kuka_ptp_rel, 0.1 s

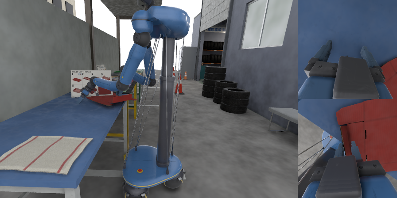R joints -35 -19 139 3 -104 -10, 294 -51 900, 18 20 -96, 72 -70 -1, 27. L joints -31 21 75 -22 -67 40, 630 -21 839, 59 6 -81, 11 -99 1, 94. Torso joints 681. Base. Camera 9 1308 1232, 1 -97 -26, -100 -2 3

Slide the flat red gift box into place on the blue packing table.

R: PTP_REL {A1 -0.04, A2 -0.04, A3 -0.07, A4 0.01, A5 0.14, A6 0.02}
R: GRIP(66.5)
